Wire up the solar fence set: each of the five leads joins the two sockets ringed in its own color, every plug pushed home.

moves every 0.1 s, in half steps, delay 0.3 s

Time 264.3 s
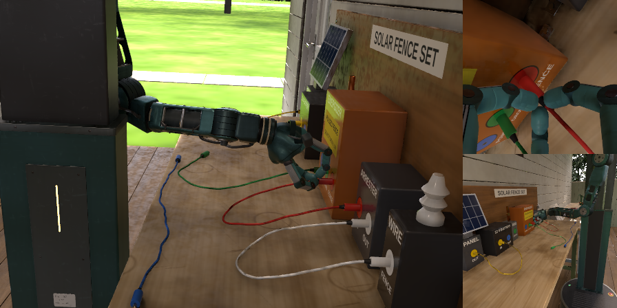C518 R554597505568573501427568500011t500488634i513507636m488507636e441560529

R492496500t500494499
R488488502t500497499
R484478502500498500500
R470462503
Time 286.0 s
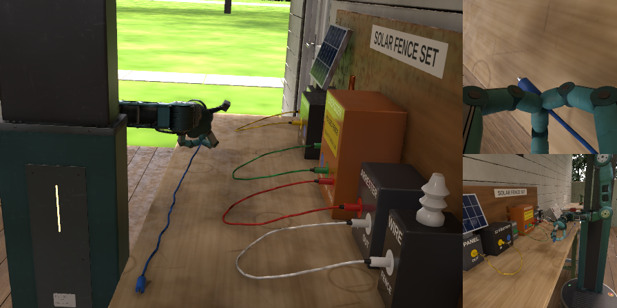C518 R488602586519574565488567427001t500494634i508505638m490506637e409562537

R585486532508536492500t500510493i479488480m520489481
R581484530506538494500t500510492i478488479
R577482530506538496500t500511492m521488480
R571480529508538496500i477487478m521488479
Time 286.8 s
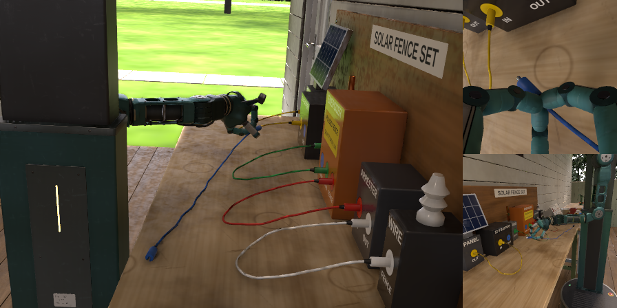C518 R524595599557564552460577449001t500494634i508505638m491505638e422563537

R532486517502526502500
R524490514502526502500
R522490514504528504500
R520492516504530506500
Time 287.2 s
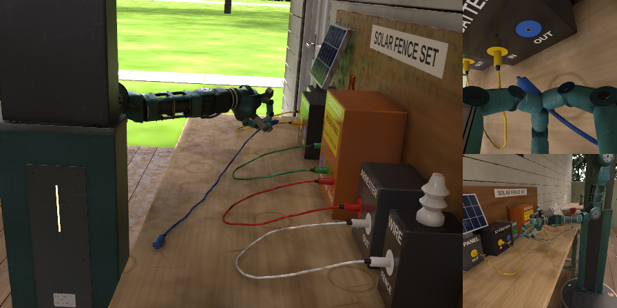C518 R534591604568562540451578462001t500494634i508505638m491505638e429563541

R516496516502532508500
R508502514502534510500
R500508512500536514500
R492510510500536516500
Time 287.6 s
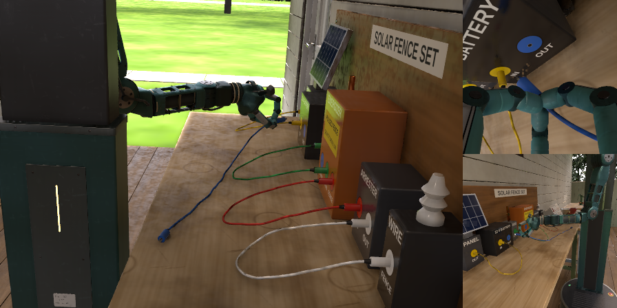C518 R539590606572564527441577476001t500494634i508505638m491505638e434562546

R490512508500532516500
R502518504498528514500
R516522502498524510500
R526520501498514506500
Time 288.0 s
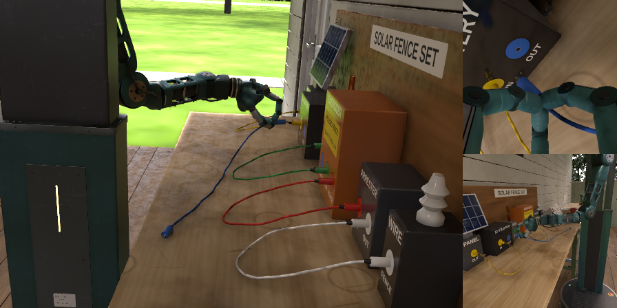C518 R538592608570571509430571492001t500494634i508505638m491505638e439559554

R528516501500508504500
R518508498
R506502498
hold
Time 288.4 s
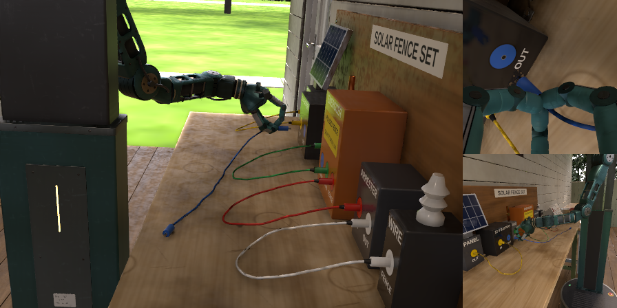C518 R542596609566575498425566502001t500494634i508505638m491505638e445556562

hold
R510500500
R522500500498502500500
R526500499
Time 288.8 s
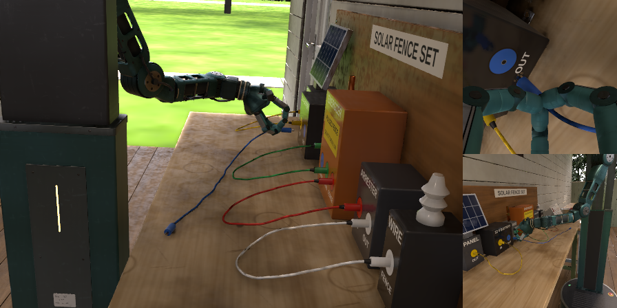C518 R543597608566575498425566503001t500494634i508505638m491505638e447554563

R524498498500502500500
R520500500
R516498500
R514500498
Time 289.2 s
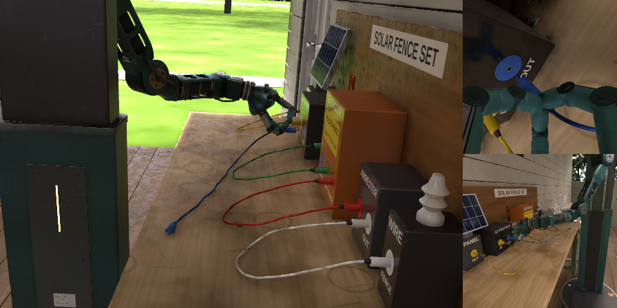C518 R547597608566575496425566503001t500494634i508505638m491505638e450553565

R514498500
R516500500
R516500500
hold
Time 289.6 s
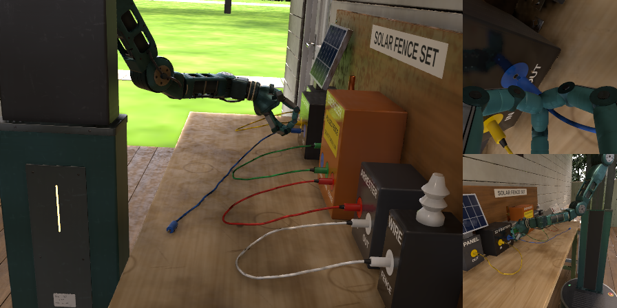C518 R551597608566575496425566504001t500494634i508505638m491505638e453551566

Ri476486477
hold
hold
R514498498
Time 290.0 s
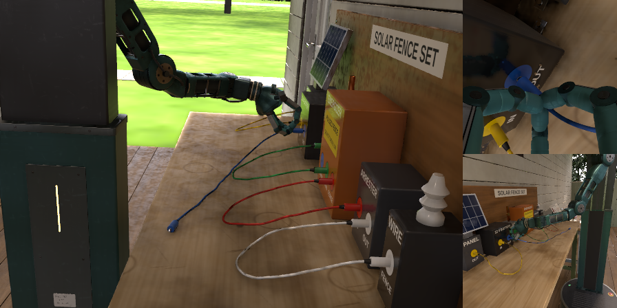C518 R552597608566575496425566504000t500495633i508505638m491505638e454550567

R518498498
R524496499
R528496499500502498500
hold
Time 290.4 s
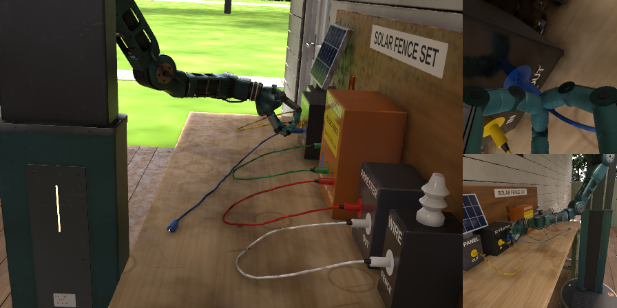C518 R553597608565576496424565503000t500495633i508505638m491505638e455550567

hold
R510498500500500500500
R502498500t500511492i476486477
R500500500t500506495i482490483m517490484
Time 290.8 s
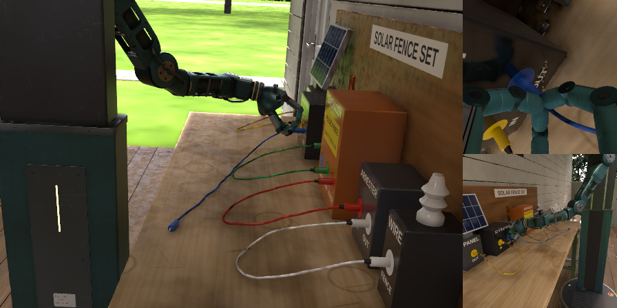C518 R554597608566575496425566504000t500495633i509505638m491505638e456549568

Rt500497500i494497493m506497493
Rt500490503i504502498m497502498
Ri505503499m496503499
Rt500492504i506503500m495503500
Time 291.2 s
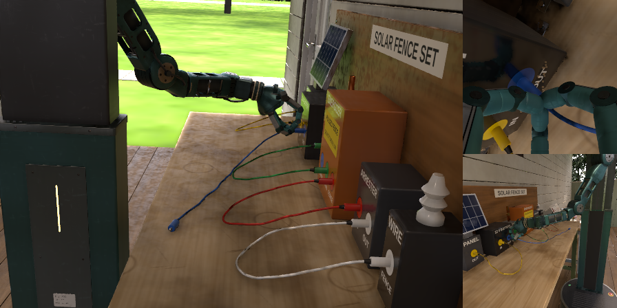C518 R554597608566575496425566504000t500495633i508505638m491505638e455550568

Rm497502500
Rt500499501i501501500m499500500
R498500502t500497500i502501500m498501500
R496500502t500492500i506504500m494504501
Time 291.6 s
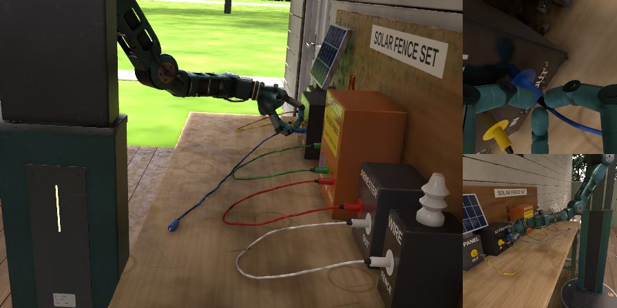C518 R554597608566575496425566504014t500485636i513508637m487508636e455549568

R494496500
R488490498m495503500
R484480500
R476464502
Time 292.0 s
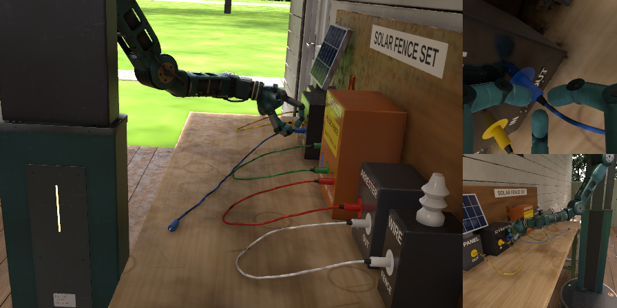C518 R553597608566575496425566504023t500480637i517510637m483510637e455549568

R468456497498496498500
R472460483494488490500
R481472466490482482500
R495488456486476478500
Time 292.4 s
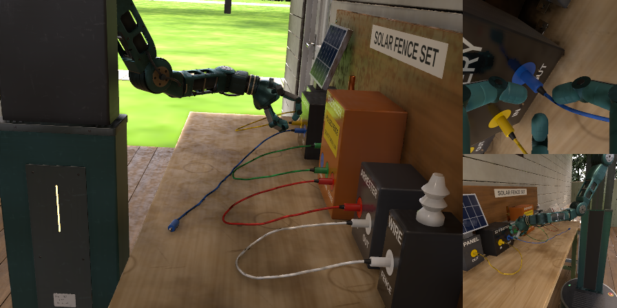C518 R549591608566575496425566504031t500476637i520512637m480512636e452552566

R505500450484474478500
R507506444484472478500
R501504440482470482500
R495500436480472486500
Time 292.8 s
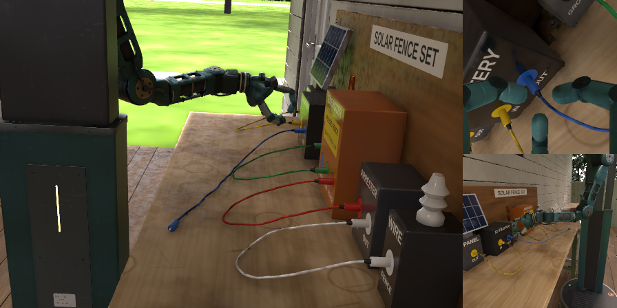C518 R547586600576565502436576485031t500476637i520512637m479512636e441559554

R491496432480474488500
R489498444484482492500
R491502458488490498500
R493500468490492498500
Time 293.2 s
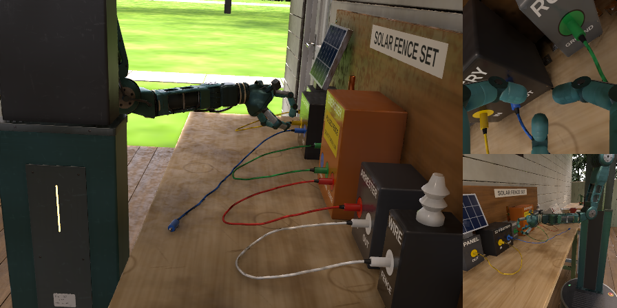C518 R547586588582557509449579465031t500476637i520512637m479512636e435561545

R493498468492492500500
R489502462490496502500
R487504454488498504500
R485506450486498506500
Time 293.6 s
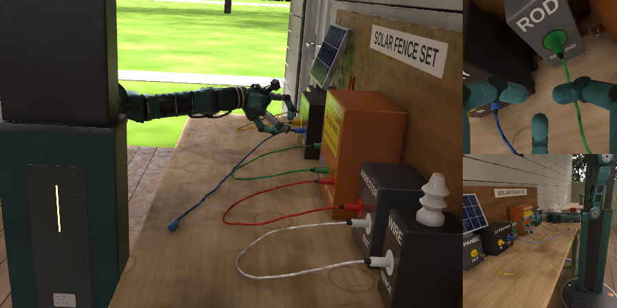C518 R545586579582556511454576454031t500476637i520512637m479512636e429563540

R483508444484500508500
R478514424478504510500
R470518405474506513500
R462518399472510515500
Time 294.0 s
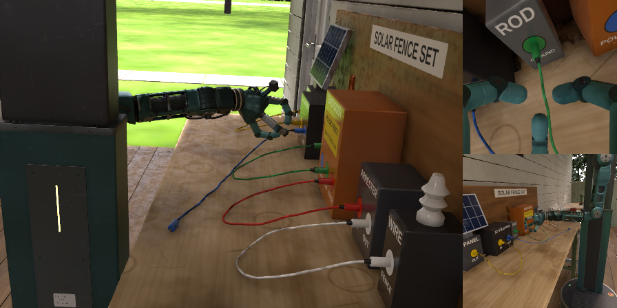C518 R542587569581559508454570446031t500476637i520512637m479512636e424563537

R458516401472512517500
R452512401472514519500
R448508405474518521500
R444504409476520524500
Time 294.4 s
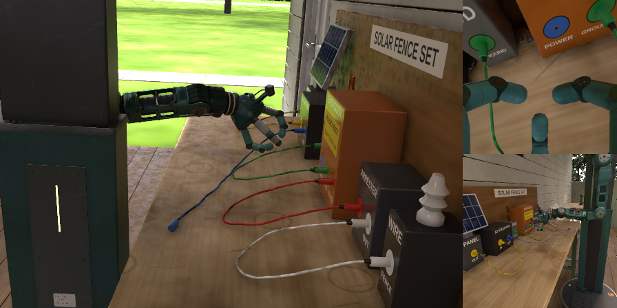C518 R535591550574567492444554437031t500476637i520512637m479512636e417563536

R442502413478520524500
R440500419479522526500
R438498425481522528500
R437498433483524528500
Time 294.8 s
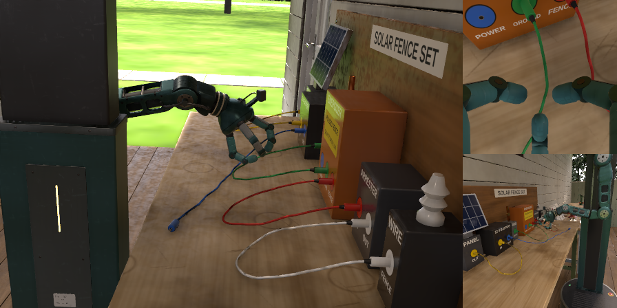C518 R523593529561574471430532437031t500476637i520512637m479512636e411562536

R437498439485524528500
R439498445487524528500
R439498451489526528500
R441500459491526530500
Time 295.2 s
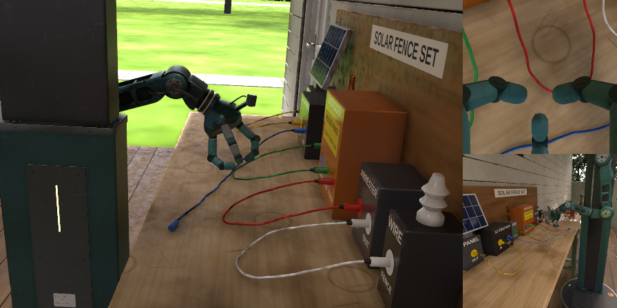C518 R509593513539579453416510447031t500476637i520512637m479512636e407562538

R443500465493526530500
R443500467495528528500
R445506467495526526500
R453518465496522522500
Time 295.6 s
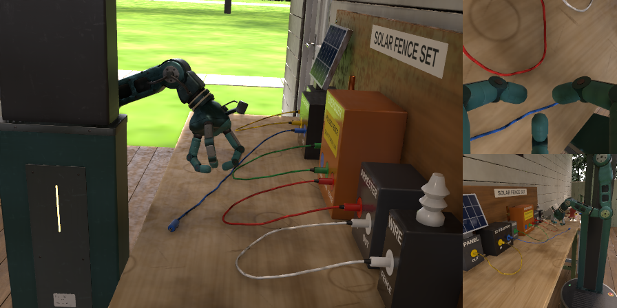C518 R495593503513581442408489463031t500476637i520512637m479512636e408562538

R461530463498516516500
R475534467500510510500
R486530476
R496516488
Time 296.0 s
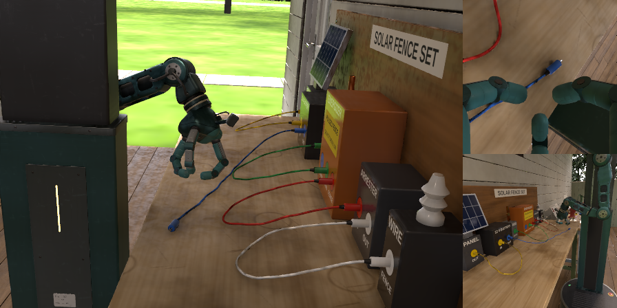C518 R483595495489579440406472480031t500476637i520512637m479512636e411562538

hold
hold
R496510490
R494522476
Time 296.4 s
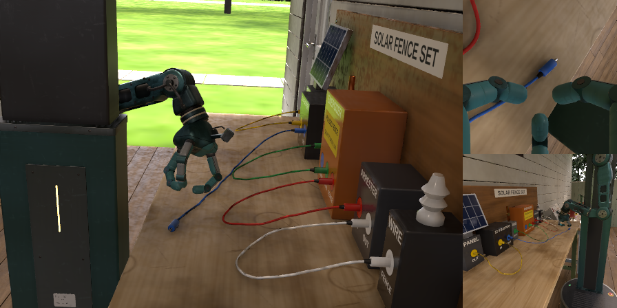C518 R481600491485579441407469483031t500476637i520512637m479512636e411562539

R491532464
R489536460498502500500
R487538464
R489534470
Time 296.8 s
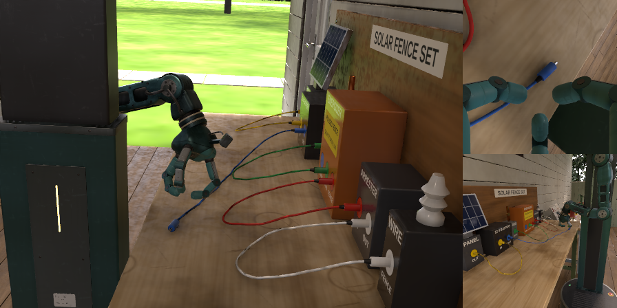C518 R480603488485579441407469483031t500476637i520512637m479512636e410562540

R492524478500500498500
R494516486t500504500i497498500m502499500
R496512492t500506500i495497500m504498500
R498512498m504498500
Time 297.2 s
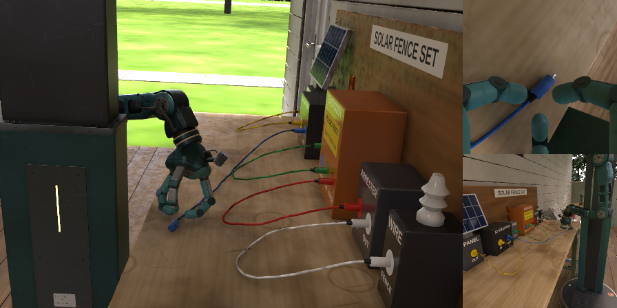C518 R477611480484578440406469484031t500476637i520512637m479512636e411562541

R502512500t500505500i495497500m504497500
R502510500t500504500i495497500m504497500
R500510500t500504499m504498500
R500510500t500504499i495497499m504498500
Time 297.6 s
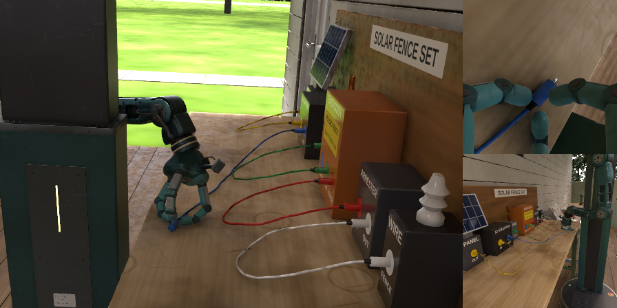C518 R477613479484579440406469484021t500482637i516509637m483510636e411562542

Rt500504500i498499500m503498501
Rt500499500i499500500m503498501
Rm501499501
Rt500504497i494497496m504498497
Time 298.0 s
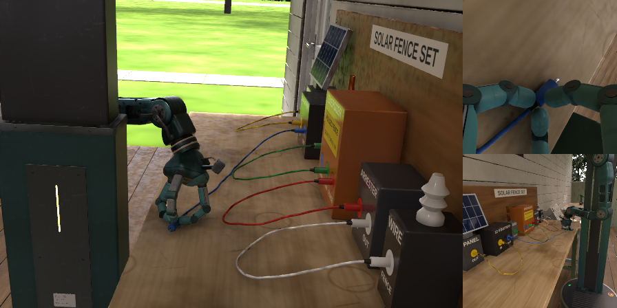C518 R477613479485579440406469484013t500486637i513507637m487507636e411562542

hold
hold
R500504498i497498499
R498500500i499499501
